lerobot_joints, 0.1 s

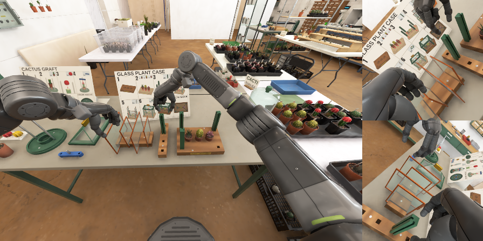R joints 84 5 -56 61 89 -84 -40, 542 70 195, 0 2 -100, -2 100 2, 23, tips 15 20 124, 15 73 125, 7 43 74, -10 41 65, -22 39 59. L joints 92 75 -72 127 79 -73 35, 419 264 201, 0 0 -100, -94 33 0, 48, tips 15 -15 124, 21 -78 126, 4 -78 126, -12 -78 122, -28 -81 109. Torso joints 264. Base. Head -1 40. Camera 110 2 537, 72 -1 -69, -1 -100 0
{"right_j1.pos": 84.2, "right_j2.pos": 4.9, "right_j3.pos": -55.9, "right_j4.pos": 60.6, "right_j5.pos": 89.2, "right_j6.pos": -84.2, "right_j7.pos": -39.9, "right_grip.pos": 24, "right_thumb_x.pos": 14.9, "right_thumb_y.pos": 20.2, "right_thumb_z.pos": 124.3, "right_index_x.pos": 15.1, "right_index_y.pos": 73.4, "right_index_z.pos": 125.4, "right_middle_x.pos": 6.6, "right_middle_y.pos": 43.2, "right_middle_z.pos": 73.9, "right_ring_x.pos": -9.8, "right_ring_y.pos": 40.8, "right_ring_z.pos": 65.2, "right_little_x.pos": -21.6, "right_little_y.pos": 39.4, "right_little_z.pos": 59.0, "left_j1.pos": 91.8, "left_j2.pos": 74.7, "left_j3.pos": -71.7, "left_j4.pos": 127.1, "left_j5.pos": 78.9, "left_j6.pos": -72.6, "left_j7.pos": 34.8, "left_grip.pos": 50, "left_thumb_x.pos": 15.0, "left_thumb_y.pos": -15.2, "left_thumb_z.pos": 124.4, "left_index_x.pos": 21.2, "left_index_y.pos": -77.5, "left_index_z.pos": 125.8, "left_middle_x.pos": 3.6, "left_middle_y.pos": -78.4, "left_middle_z.pos": 125.6, "left_ring_x.pos": -12.4, "left_ring_y.pos": -78.2, "left_ring_z.pos": 121.9, "left_little_x.pos": -27.8, "left_little_y.pos": -80.6, "left_little_z.pos": 109.5, "t1.pos": 263.8, "forward.pos": 0.0, "left.pos": 0.0, "turn_left.pos": 0.0, "pan.pos": -0.7, "tilt.pos": 40.1}

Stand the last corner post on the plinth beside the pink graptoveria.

{"right_j1.pos": 84.5, "right_j2.pos": 3.3, "right_j3.pos": -58.2, "right_j4.pos": 59.9, "right_j5.pos": 89.4, "right_j6.pos": -81.8, "right_j7.pos": -39.2, "right_grip.pos": 24, "right_thumb_x.pos": 15.0, "right_thumb_y.pos": 20.3, "right_thumb_z.pos": 124.3, "right_index_x.pos": 15.0, "right_index_y.pos": 72.9, "right_index_z.pos": 125.7, "right_middle_x.pos": 6.6, "right_middle_y.pos": 43.2, "right_middle_z.pos": 74.1, "right_ring_x.pos": -9.9, "right_ring_y.pos": 40.5, "right_ring_z.pos": 65.7, "right_little_x.pos": -21.3, "right_little_y.pos": 39.4, "right_little_z.pos": 58.6, "left_j1.pos": 91.9, "left_j2.pos": 74.5, "left_j3.pos": -71.7, "left_j4.pos": 127.2, "left_j5.pos": 78.8, "left_j6.pos": -72.8, "left_j7.pos": 34.9, "left_grip.pos": 50, "left_thumb_x.pos": 15.1, "left_thumb_y.pos": -14.8, "left_thumb_z.pos": 124.5, "left_index_x.pos": 21.3, "left_index_y.pos": -77.4, "left_index_z.pos": 125.8, "left_middle_x.pos": 3.6, "left_middle_y.pos": -78.5, "left_middle_z.pos": 125.6, "left_ring_x.pos": -12.4, "left_ring_y.pos": -78.3, "left_ring_z.pos": 121.9, "left_little_x.pos": -27.8, "left_little_y.pos": -80.8, "left_little_z.pos": 109.5, "t1.pos": 263.7, "forward.pos": 0.0, "left.pos": 0.0, "turn_left.pos": 0.0, "pan.pos": -0.7, "tilt.pos": 40.1}
